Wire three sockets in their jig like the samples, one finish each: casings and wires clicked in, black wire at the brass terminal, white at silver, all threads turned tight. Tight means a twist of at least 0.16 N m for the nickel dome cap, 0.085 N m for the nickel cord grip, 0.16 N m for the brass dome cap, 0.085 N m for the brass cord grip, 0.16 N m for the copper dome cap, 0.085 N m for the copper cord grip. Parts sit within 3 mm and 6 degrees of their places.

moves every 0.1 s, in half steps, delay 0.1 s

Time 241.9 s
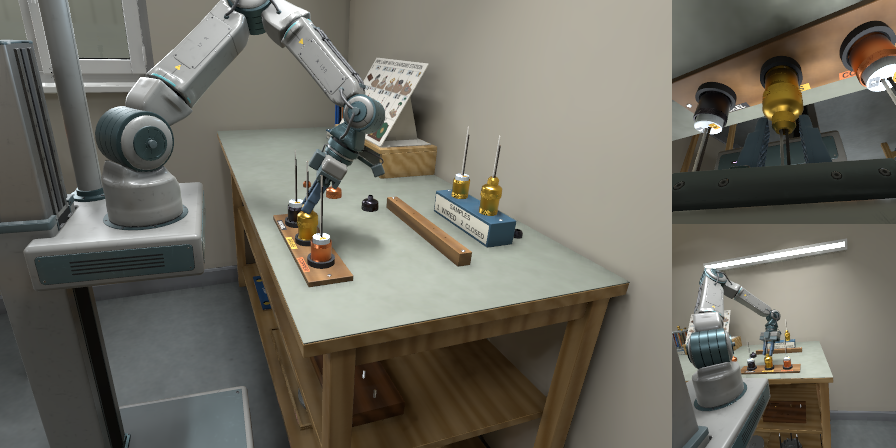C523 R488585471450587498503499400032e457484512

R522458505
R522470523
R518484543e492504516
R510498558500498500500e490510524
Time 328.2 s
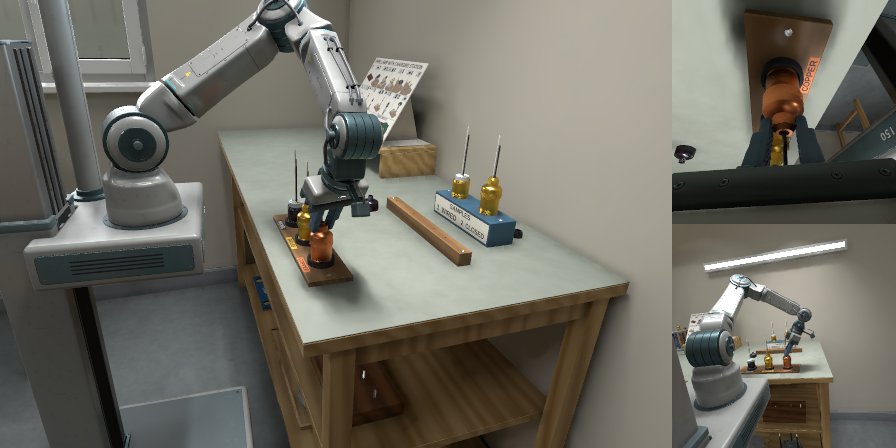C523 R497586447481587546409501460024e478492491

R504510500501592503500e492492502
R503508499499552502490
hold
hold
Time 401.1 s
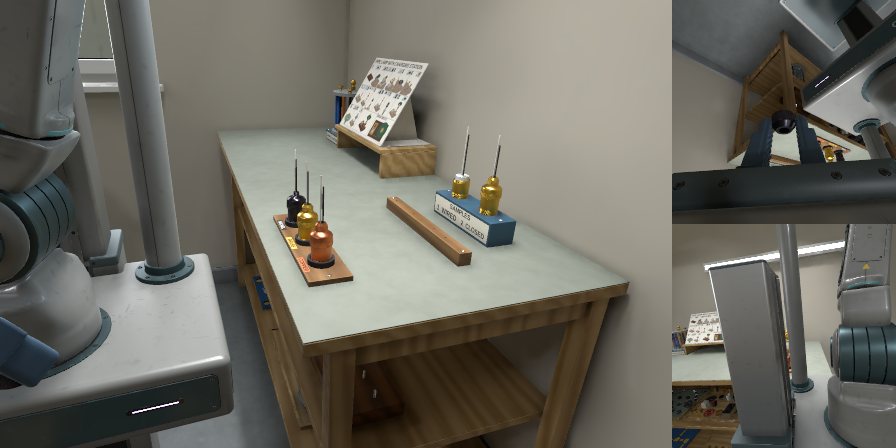C523 R458543298522587544411500545024e448459353

hold
hold
B500500500
B497500501
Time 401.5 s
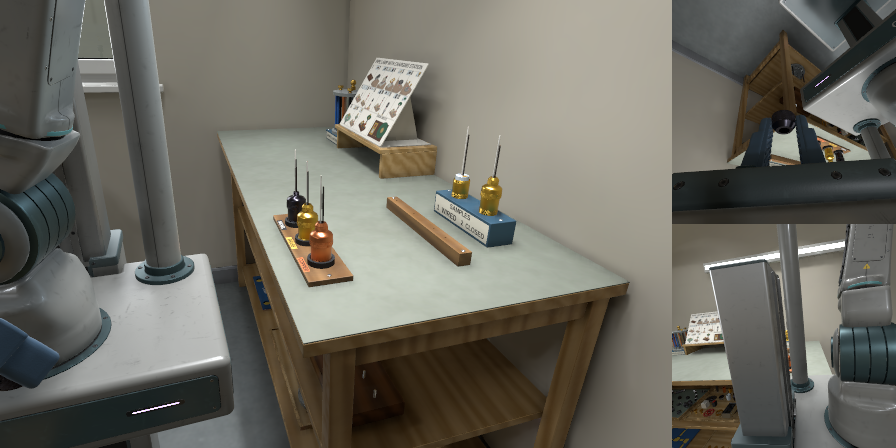C523 R459543297522587544411500545024e449459353

B491500503
B481500506
B471500512
B462499519
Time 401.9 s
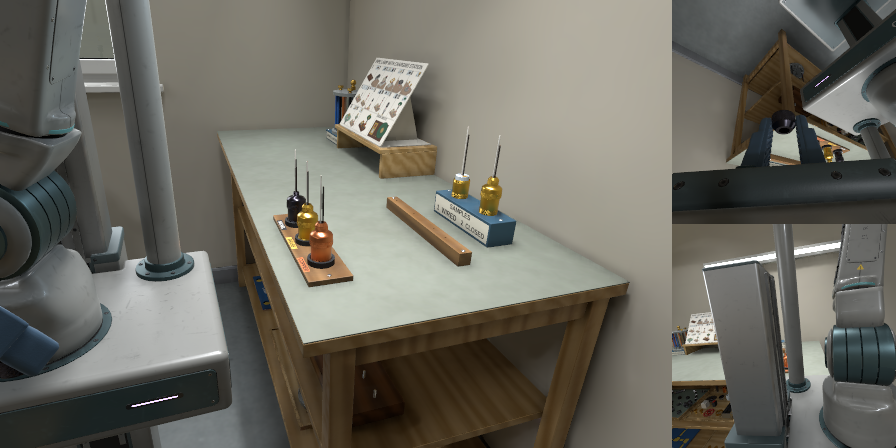C523 R457543300523587544411500546024e447459356

B454498524
B446498526
B439497525
B434497526
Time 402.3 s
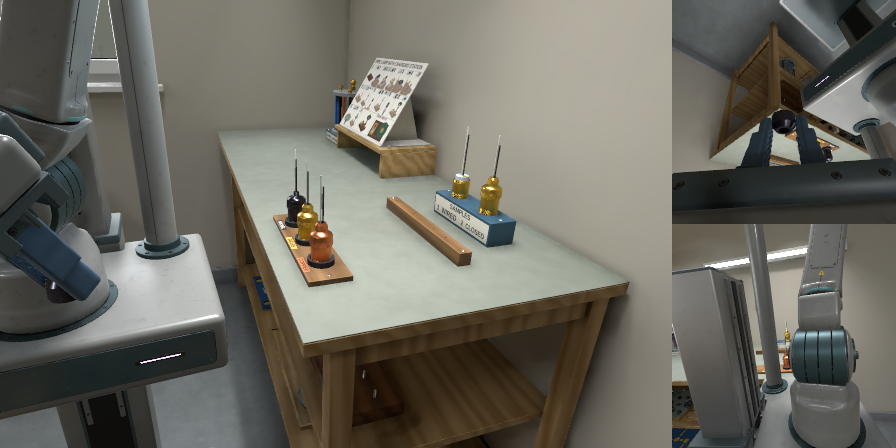C523 R453543322521587545409500542024e442459374

B430496527
B427496524
B425496523
B425497521
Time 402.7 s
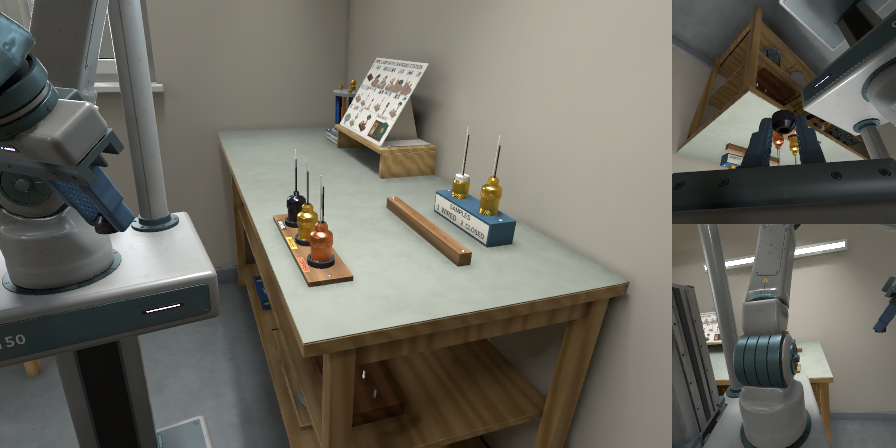C523 R446543352517587546406500535024e432459403

R500500500 B426497520
B429497519
B433497518
B439498515
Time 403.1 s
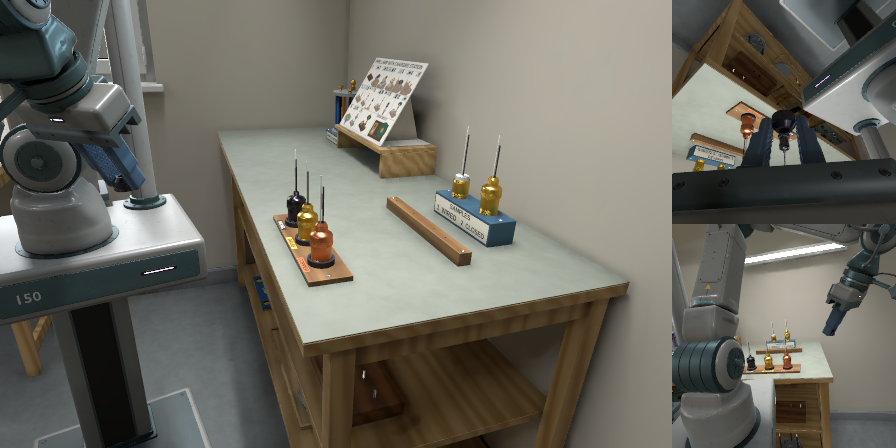C523 R437543383514587547404500529024e418459432

B445498512
B452498510
B459498510
B468499506
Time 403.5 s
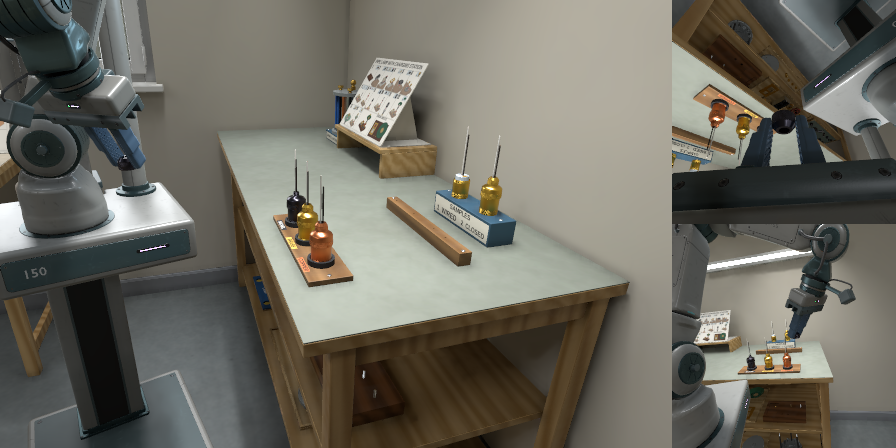C523 R428543404512587548403500525024e407459454

B478499503
B489499500
B497499502
B502499507
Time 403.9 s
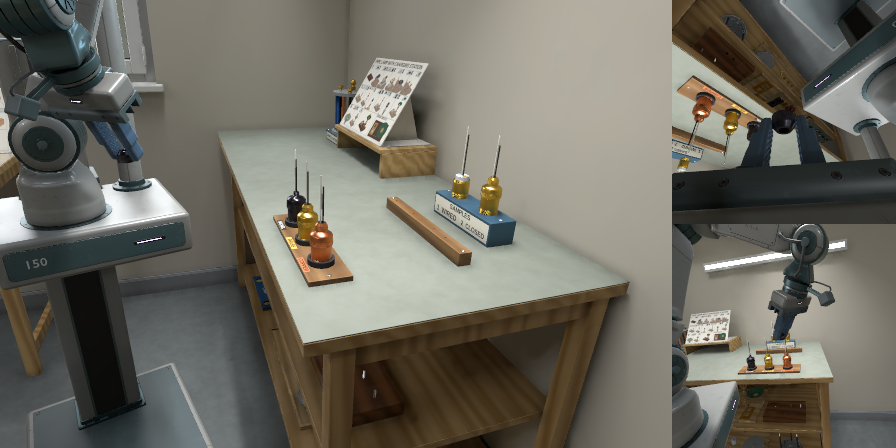C523 R424543411512587548403500524024e402459463

B504499517
B505499529
B506499538
B508499545
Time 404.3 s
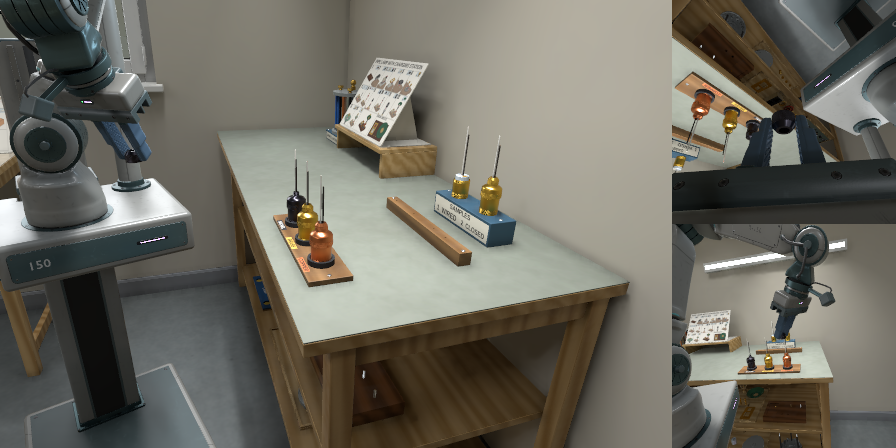C523 R427543412510587549402500521024e403459463

B510499551
B511500559
R502500501 B512500566
B514500573
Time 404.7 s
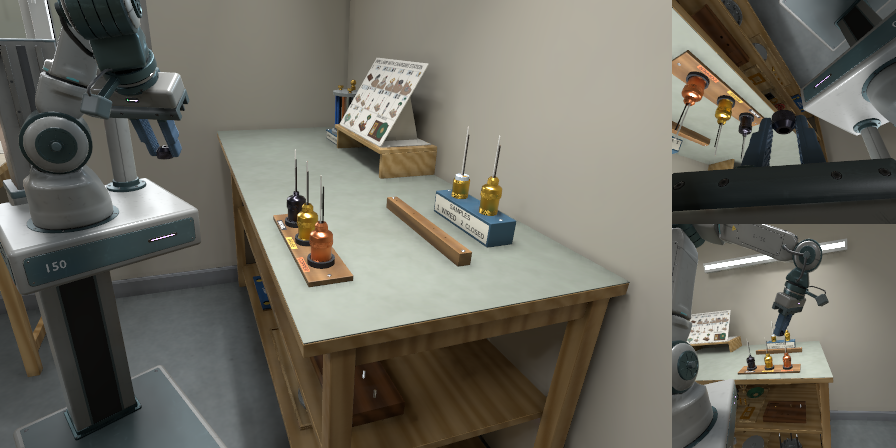C523 R438543420503587550400500506024e406459467

B515500578
R500500500 B516500584
B517501589
B518501593
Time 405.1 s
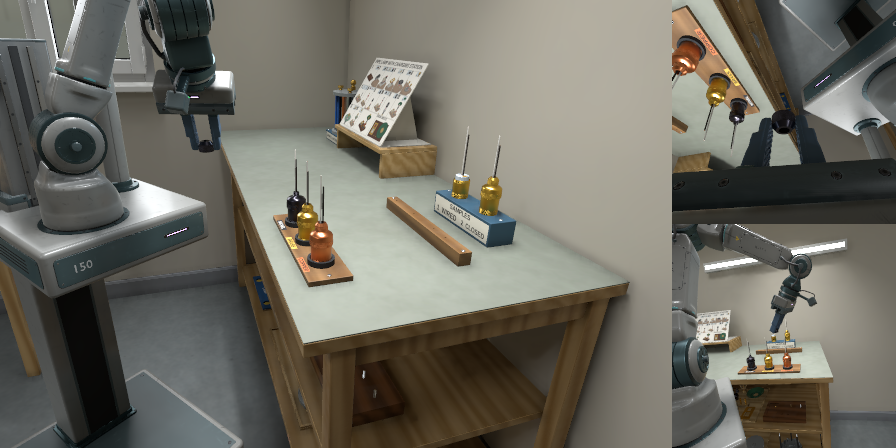C523 R450543433493587549401500486024e409459472

B518501597
B519501598
B519501598
B519501598
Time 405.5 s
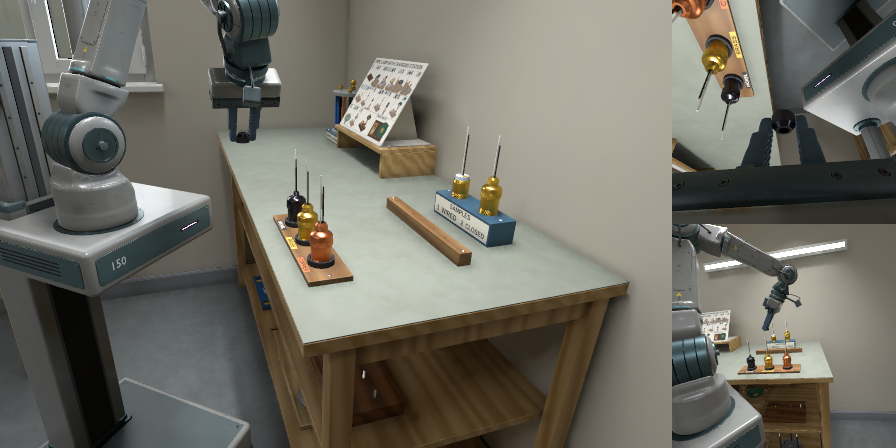C523 R460543449482587546406500465024e412459479

B518501598
B518501596
B518501593
B518501589
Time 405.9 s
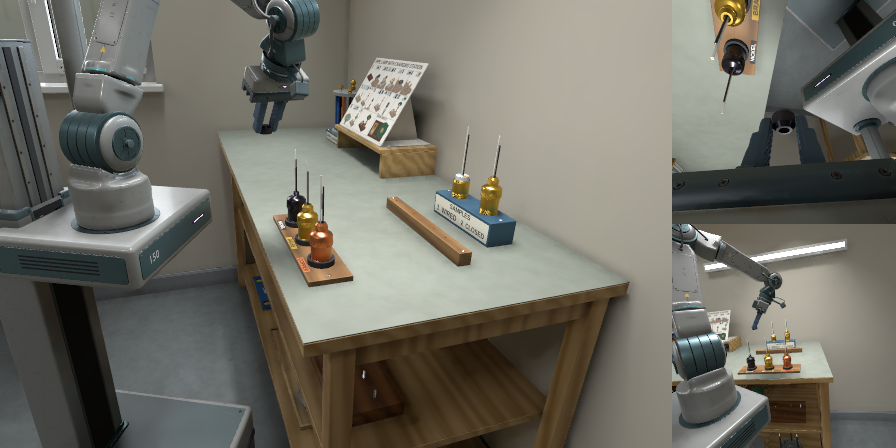C523 R467543470471587541418500443024e413459487

B517501585
B515501580
B514501573
B513501566
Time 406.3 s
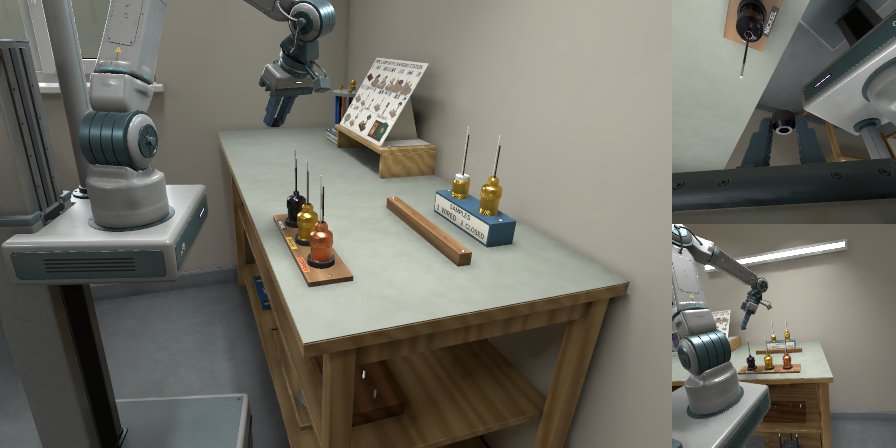C523 R469543492462587532435500424024e413459494

B512501558
R501500498 B510501551
B509501541
B507500532
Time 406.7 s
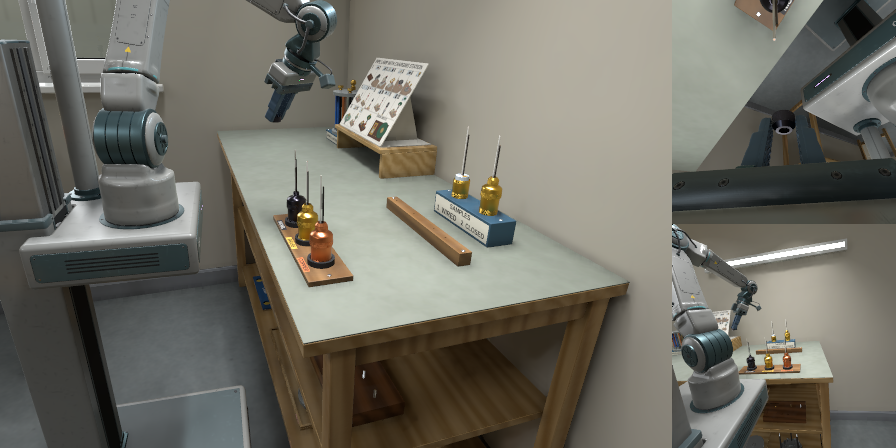C523 R468543505458587526447500415024e411459500

B505500523
B503500515
R501500498
hold
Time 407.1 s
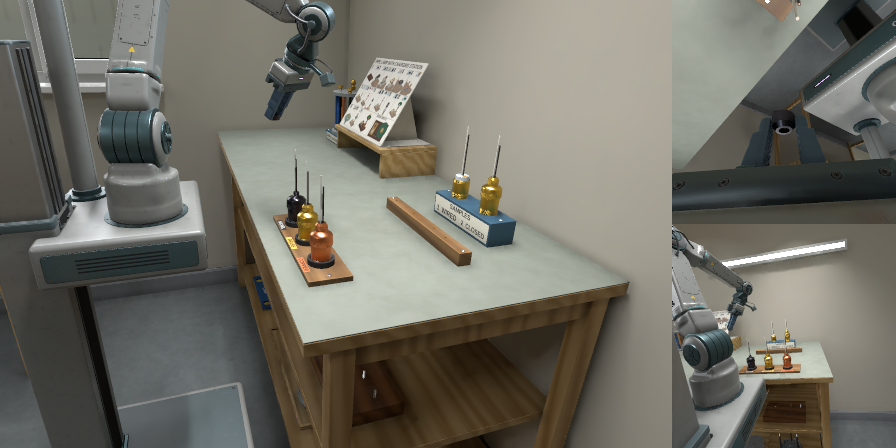C523 R466543511456587523453500412024e410459502

hold
hold
hold
hold
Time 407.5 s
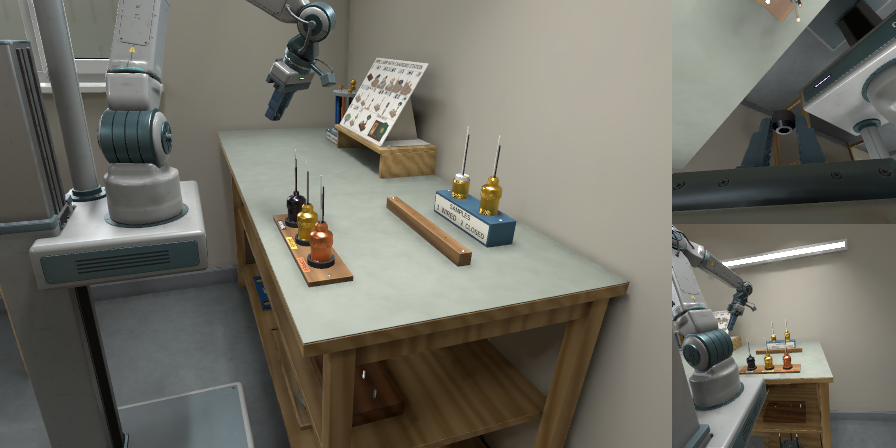C523 R467543510456587524452500412024e411460502

hold
hold
R511506497500480500500
R522510493500458500500
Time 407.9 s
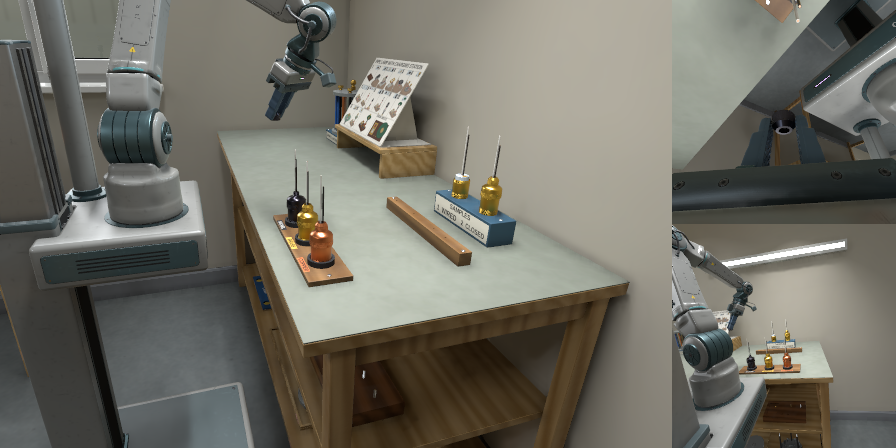C523 R467543510456587523453500412024e411460502

R530516491500446500500
R531518489500440500500
R537522486500426500500e541528542
R548528483500410500500e540530544
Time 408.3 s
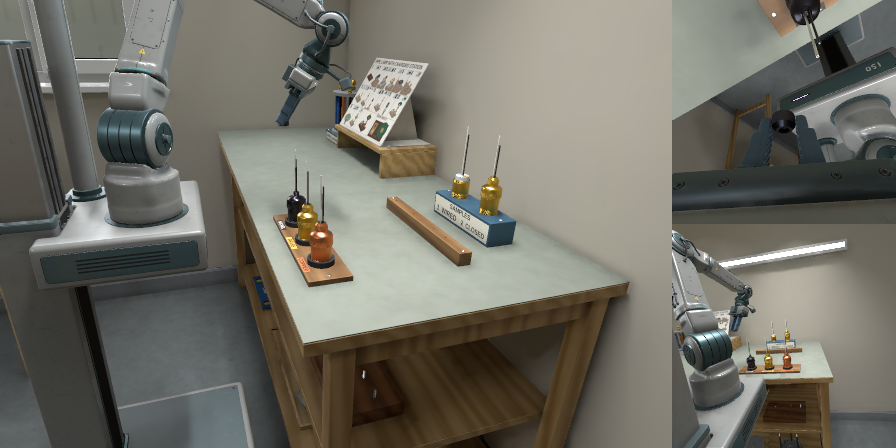C523 R473547508450587505491500400024e419462506

R554532484500402500500e532528538
R552532483501400498500e522520527
R547530484501410498500e510514519
R539526487500428500500e503508511
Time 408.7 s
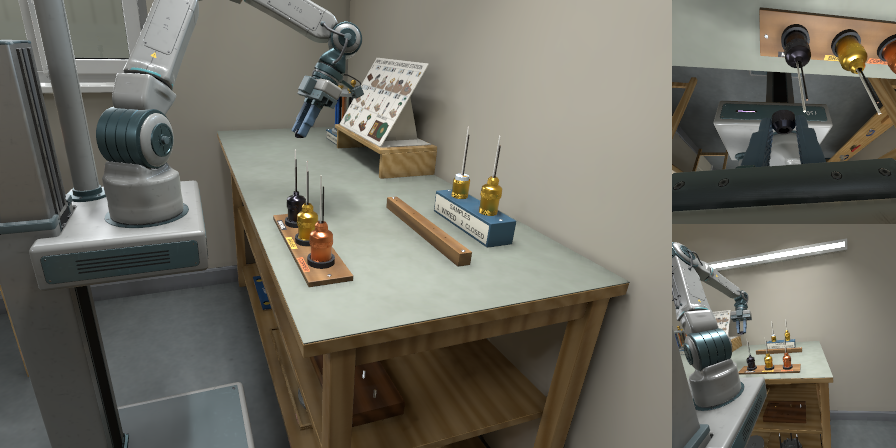C523 R483553504458587472555500417024e426468513

R524516493500458500500e502504505
hold
hold
hold
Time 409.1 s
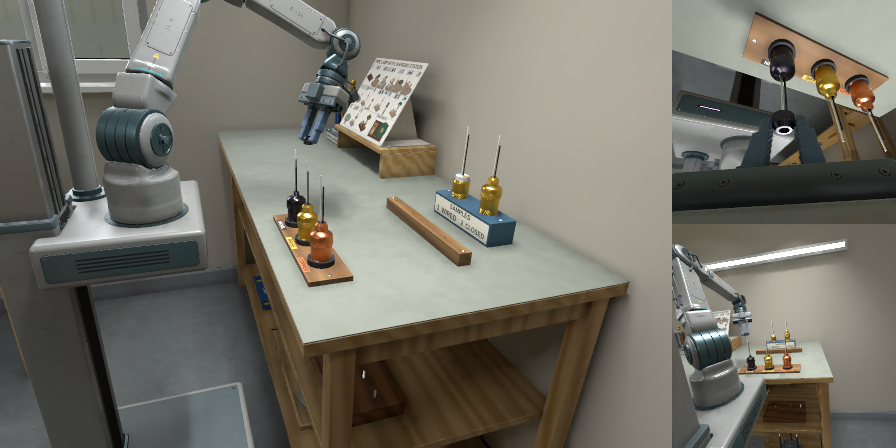C523 R487556503467586463575500434024e427469515

R500500500500500500500
R492500489
R477500472
R465502459
R467504460
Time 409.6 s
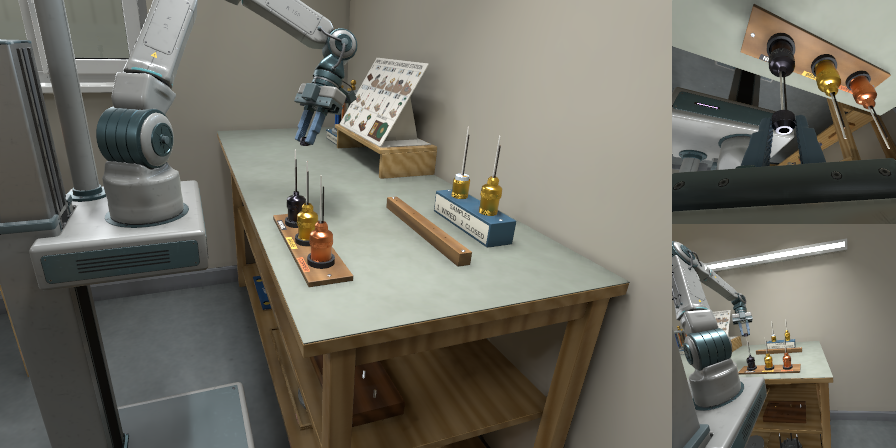C523 R484556499467587463575500434024e425467513

R478506473
R491510486
R497518496
R500528500
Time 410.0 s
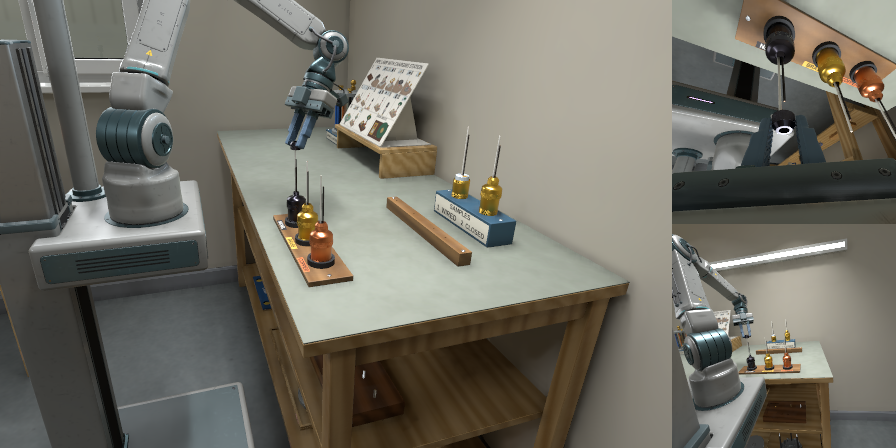C523 R480557495467587463575500434024e423464509

R500536500
R500538500e508516523
R500546500e510520528
R500558500e517524532
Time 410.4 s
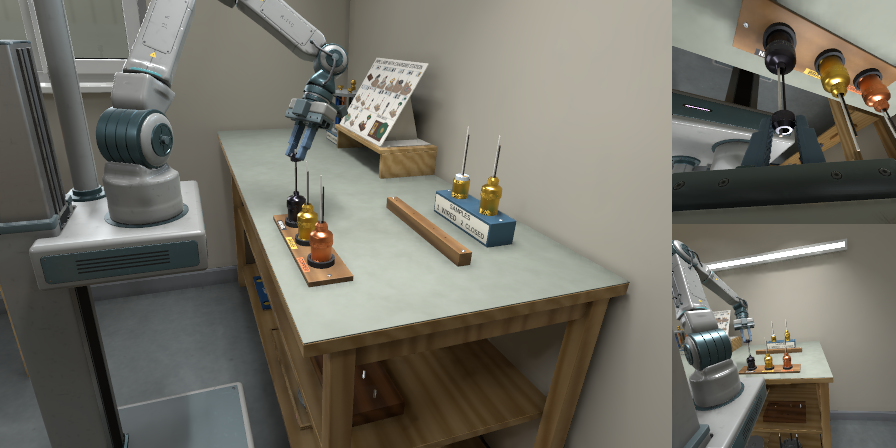C523 R480565494466586463575500434024e425467512

R500566500e523526533
R501566498e524528531
R500556500e520524526
R500542500e515518519
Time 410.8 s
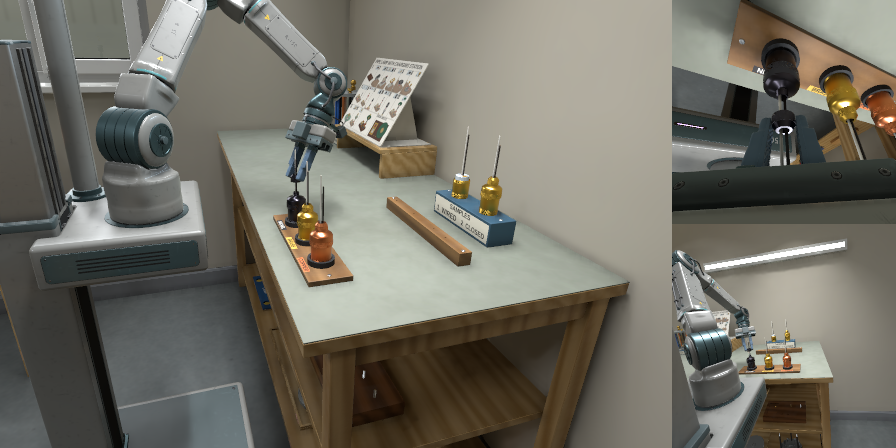C523 R480576494466586462575500434024e429472519

R500524500
hold
hold
hold
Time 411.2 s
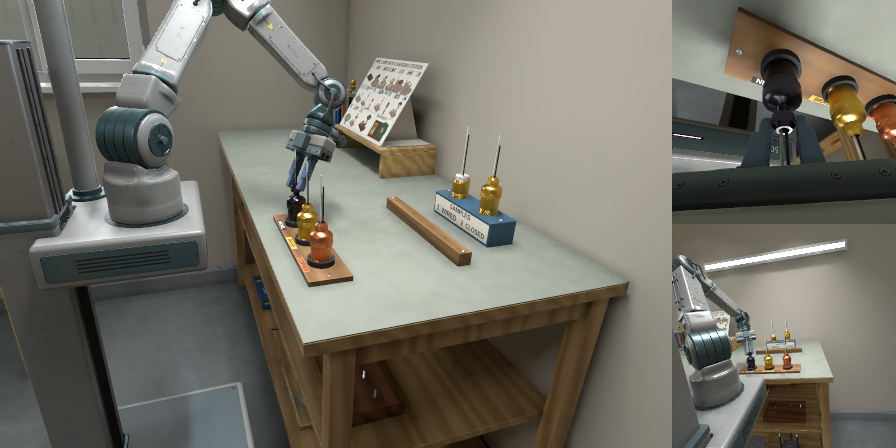C523 R480582494467586462575500434024e432475521

R500502500
R502506501501498498500
R502512501
R502512501
R500512500
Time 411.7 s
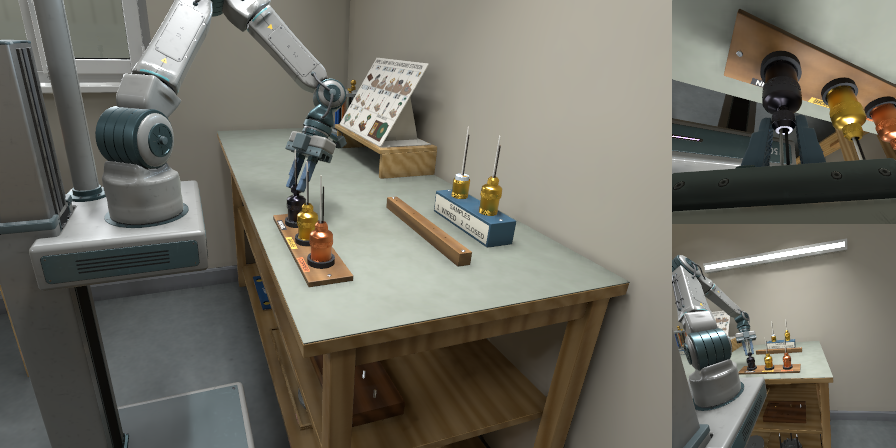C523 R480583494467587462575500434024e432475522

R500512500
hold
R500510500
hold
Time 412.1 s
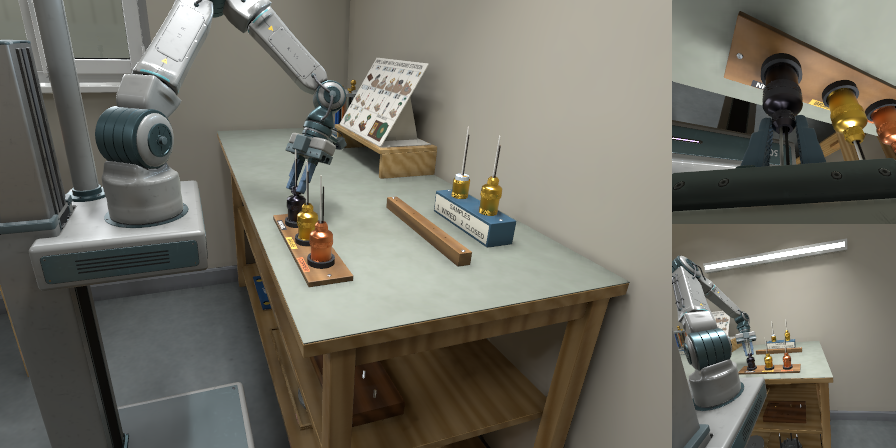C523 R480584495467587462575500434024e432476522

hold
hold
R500504500500526500500
R499508502500554500500
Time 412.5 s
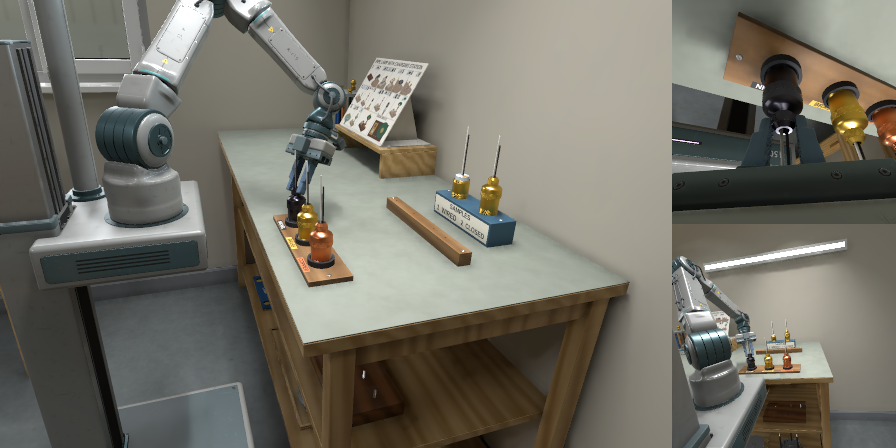C523 R480585495468587462575500434024e432476522

R498510504501584503500e549524501
R498512504502602501500e554524497
R497514505500614500500e551518489
R499512506500614500500e543508482
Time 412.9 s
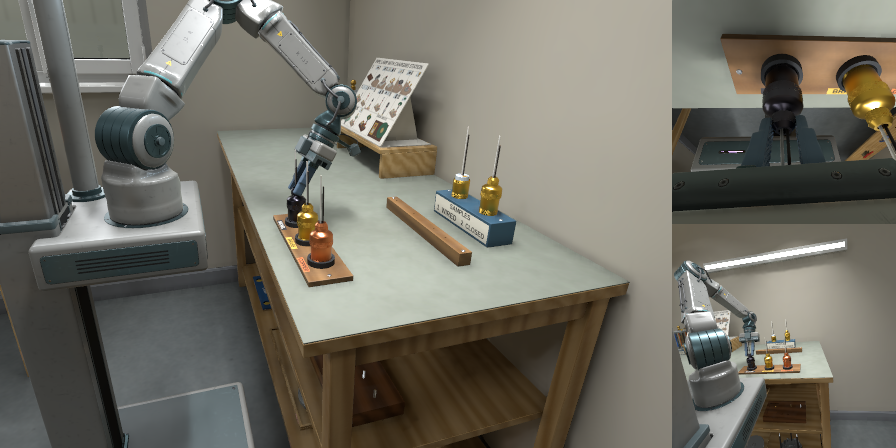C523 R480585495455587479542500409024e440479522

R500512504500598500500e530504482
R500512504500574500500e518502487
R501512503500542500500
R501512503498518499500
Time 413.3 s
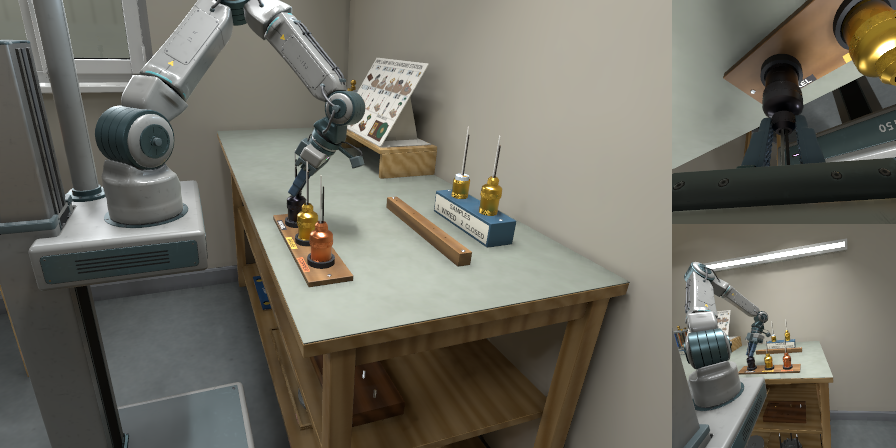C523 R480585496453586517468501405024e446479518

hold
hold
hold
R498510499501462498510
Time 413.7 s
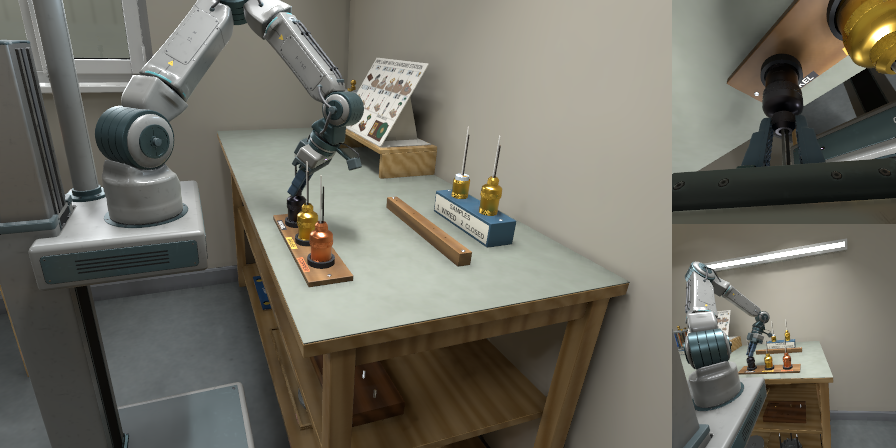C523 R480585496454586520460500408024e447479517

R499510497501422498507
R499504497499392497500e472504526
R501496494499380497500
R501496494499374497500e443488522
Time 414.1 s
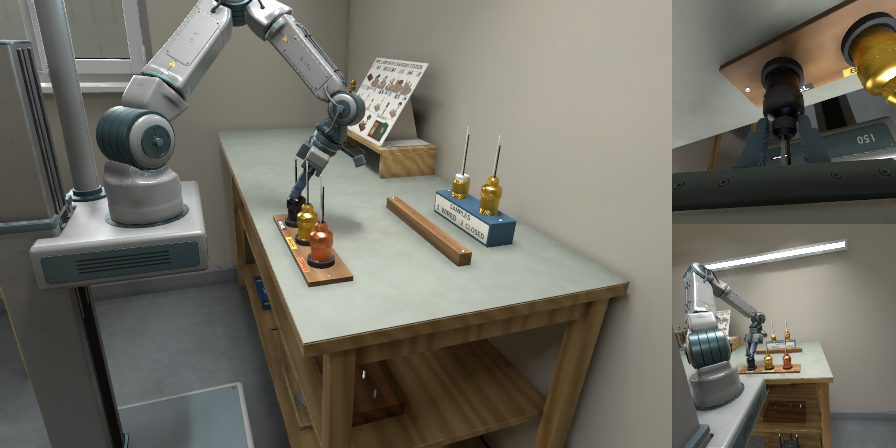C523 R480586496450587499504501400031e444480520

R505498496498374499500
R505500496498374499500
R505500498500374500500e424466489
R505500496500374500500
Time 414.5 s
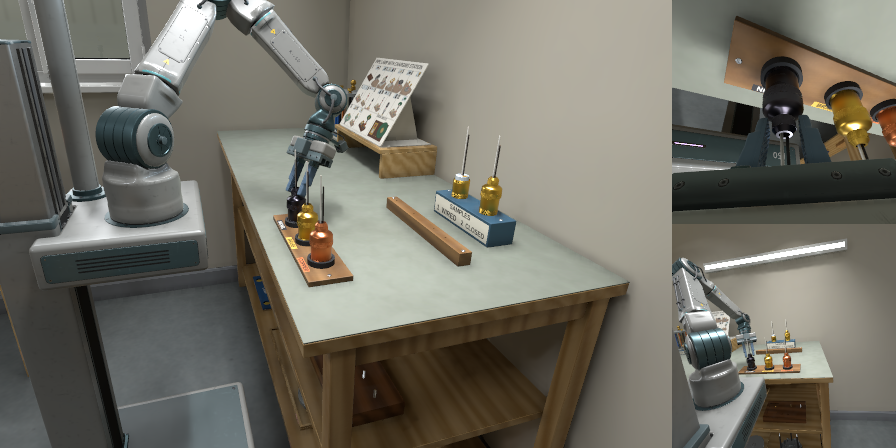C523 R480586495466587464573500431031e432476522

R505500498499376497500
R504500500501386498500e436458459
R504500502500408500483
R502504501500474500500
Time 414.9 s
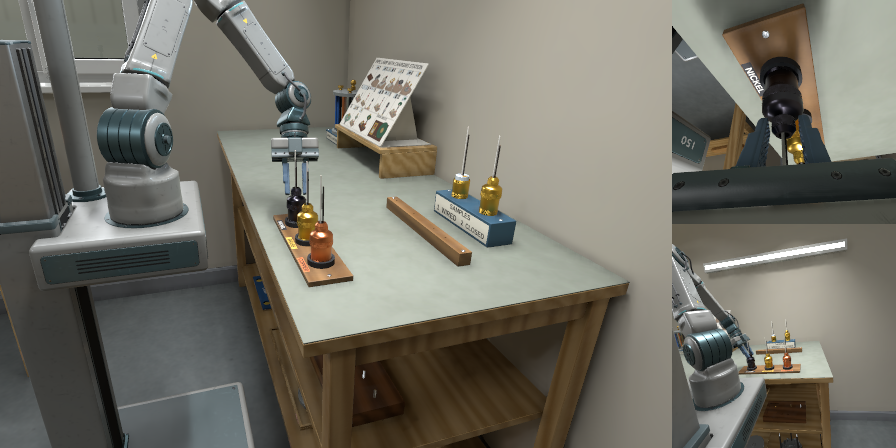C523 R481586494506587451599500512031e418468516

R500508500500546500500
R498510499500598500500
R497512501500620500500e568550550
R496512500500628500500e575552542
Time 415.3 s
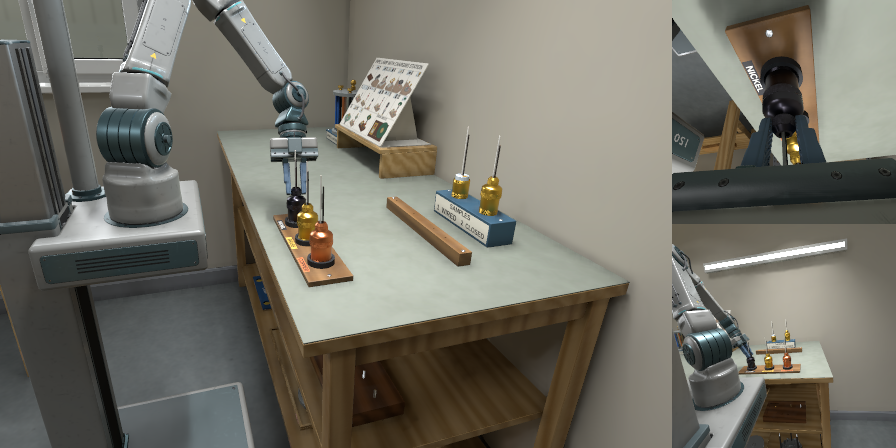C523 R481586494509587451598500518024e420469518

R495512502502630501500e580548529
R496512503502630501500
R495512504502632501500
R497512505500632500500e567524488
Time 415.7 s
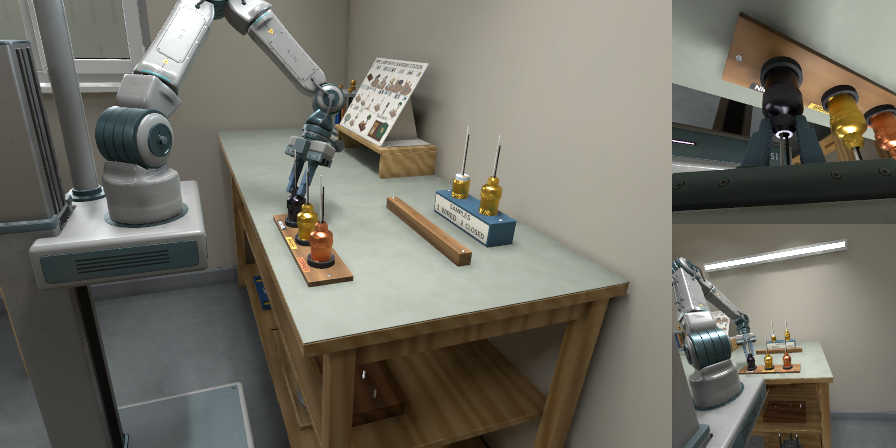C523 R480586495469587461578500437024e435478523

R499510506500630500500e556518485
R499510506500622500500e543510482
R499510506500602500500e530502482
R501506503500532500500e510502494
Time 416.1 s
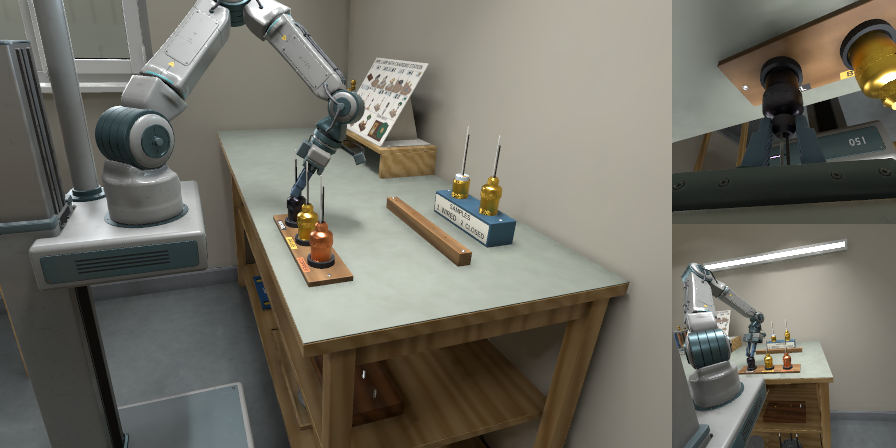C523 R480586495451587505491500400024e445480519

R500502500500456500510
R501500498498404499506e473504522
R502498496498382499500
R502498496498376499500e446488521
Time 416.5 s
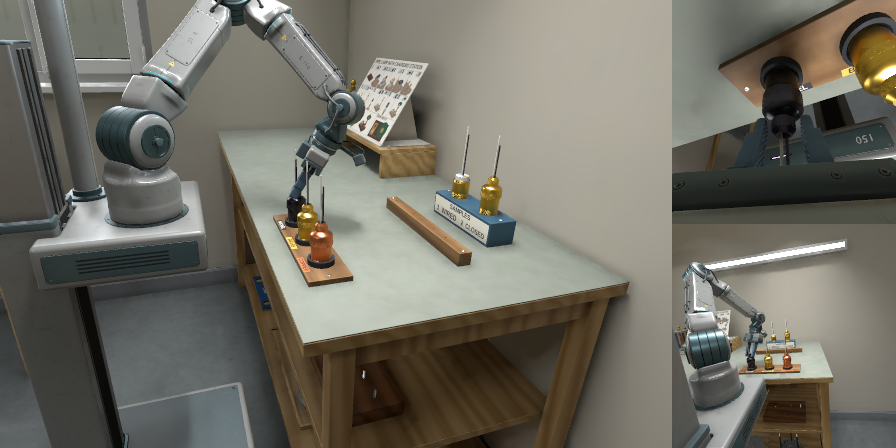C523 R480586495451587504494501400034e444480520

R504498497500374500500
R505500496500374500500e430474503
R506500497501374498500
R504500497499374497500
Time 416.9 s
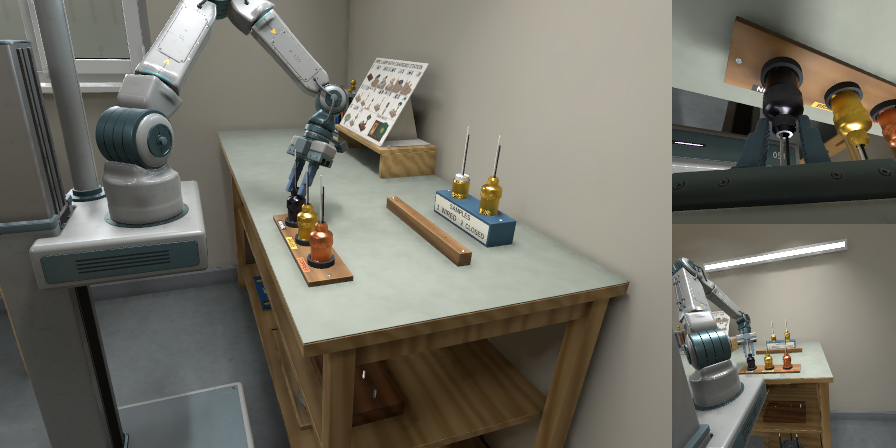C523 R480586495466587464573500431030e432476522

R504500500499376497500e428458466
R504500500500386500500
R504500502500408500483
R503504499500474500500
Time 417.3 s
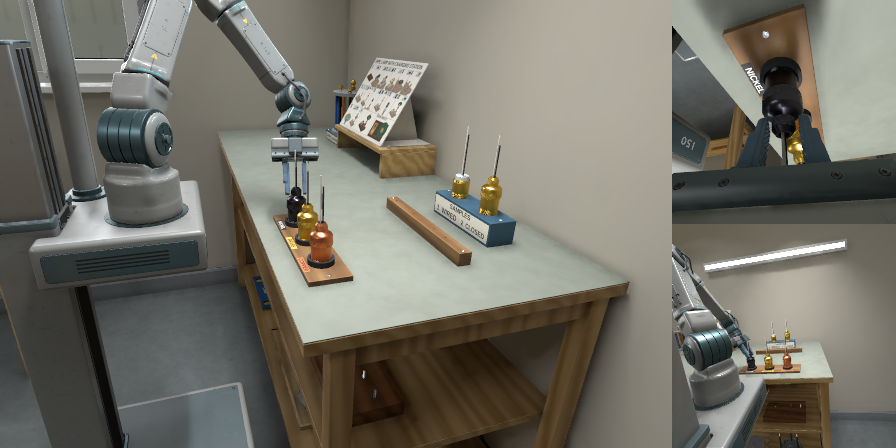C523 R481586494511587452598500521030e418468516

R500508500500546500500e522524532
R498510499500598500500
R496510498500620500500
R496512500500628500500
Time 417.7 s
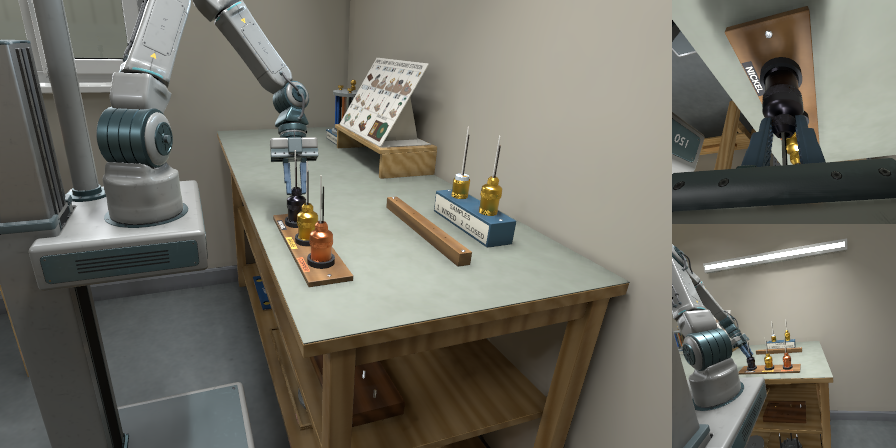C523 R481586495509587451598500518024e420469518

R495512502501630503500e580548529
R495512502502630501500e577542516
R495512504502630501500e574534501
R495512504500630500500e569524489
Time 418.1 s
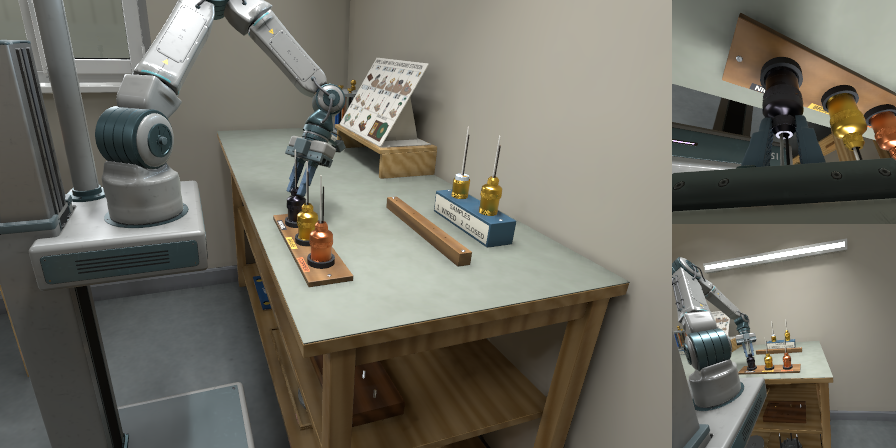C523 R480586495465587465570500429024e434478523

R497510505499630502500e557516483
R497510505500624500500e545508479
R499510506502602501500e528502481
R498506504500532500500e509502496
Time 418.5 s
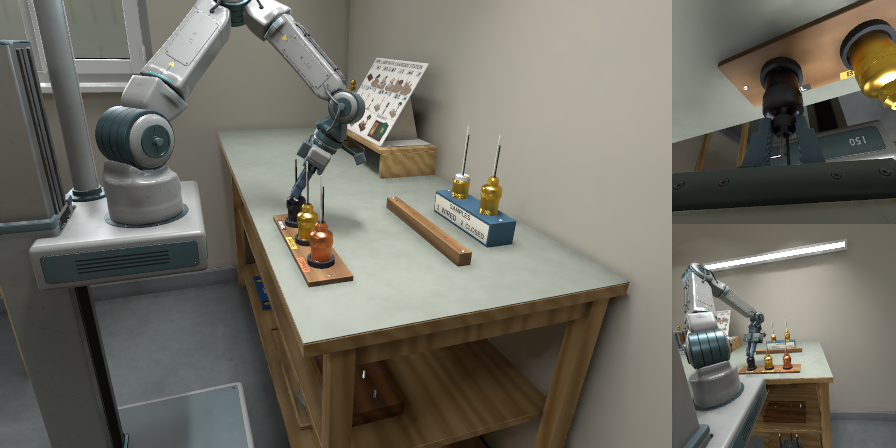C523 R480586495450587500500500400024e445480519

R500502500500456500510
R498500499498402499507
R502498496498382499500e457496525
R502496496498374499500
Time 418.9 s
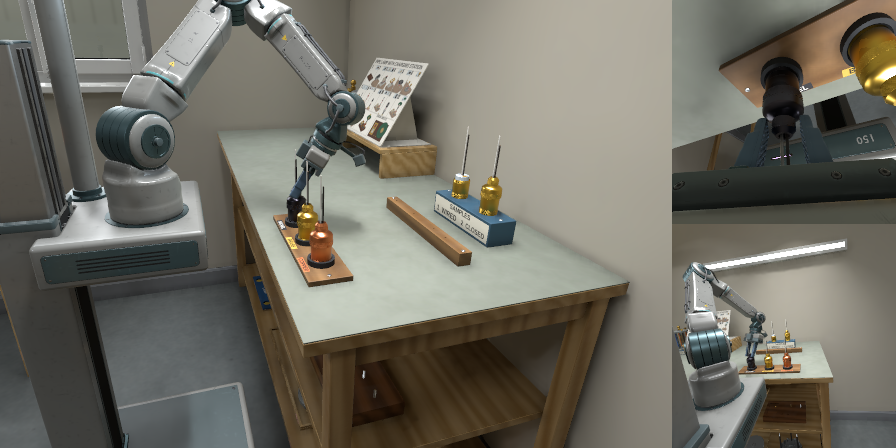C523 R480586496451587504494501400033e444480519

R504498497498374499500e435482515
R505500496500374500500
R505500496501374498500e426466490
R504500497501374498500
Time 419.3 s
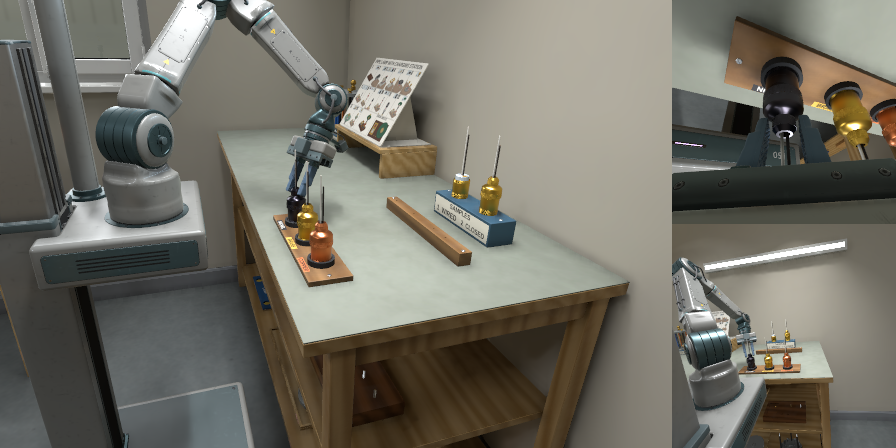C523 R480586495470587460580500440031e432476522

R504500500499376497500
R504500500498386499500e438462460
R504500500500402500500
R502500501500440500500
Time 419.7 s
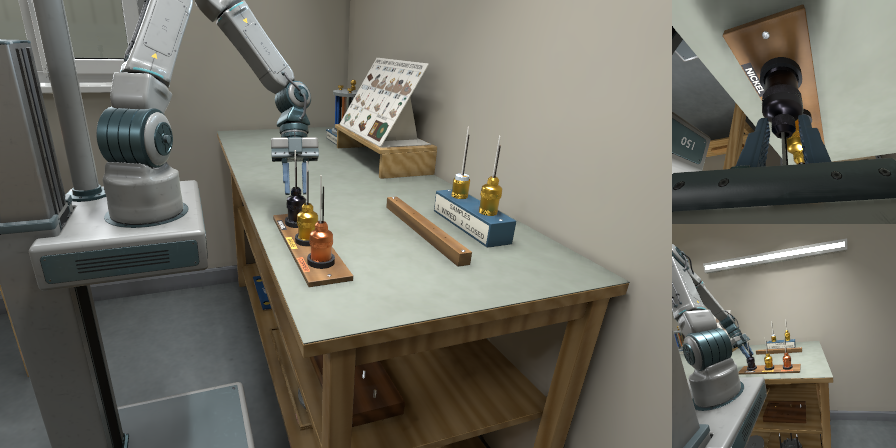C523 R481586495507587451599500512031e418468516

hold
hold
hold
R501500498
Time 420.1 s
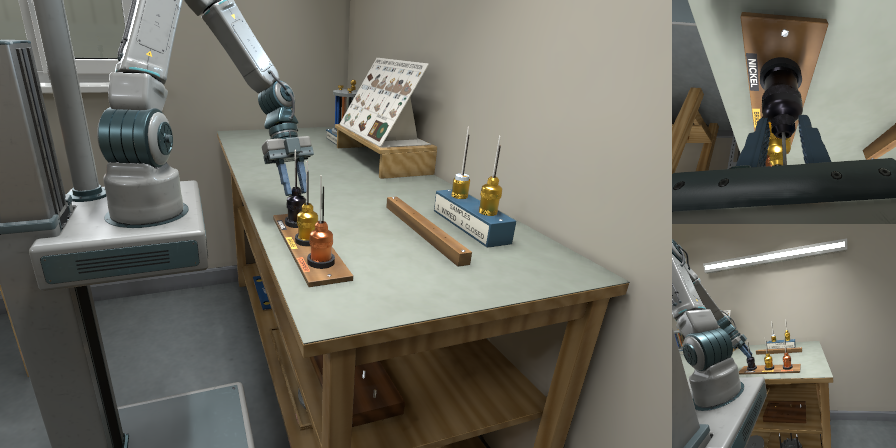C523 R481586495523587456588500547031e414465512

R501502498500520500483
R499506497500552500500
R499508497500586500500e543536548
R497510496500610500500e559546552
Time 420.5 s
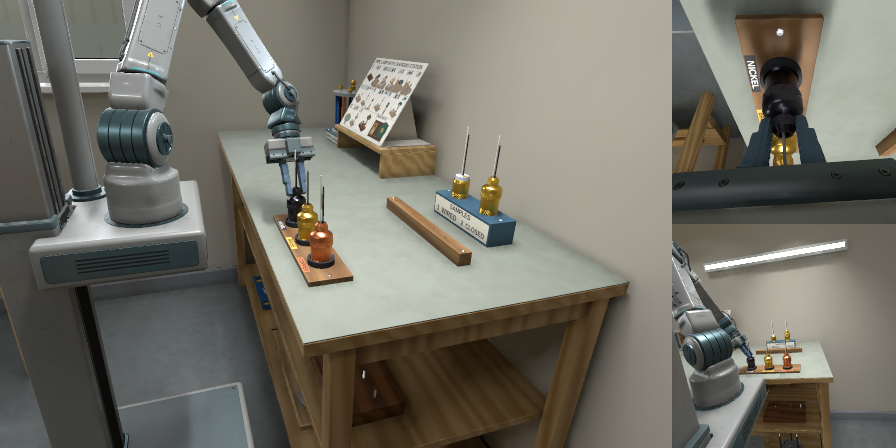C523 R481586494516587453595500532025e417467515

R496510498500624500500e571550545
R496510500500628500500e579548531
R495510502502628501500e581542518
R496510503502628501500e577534505
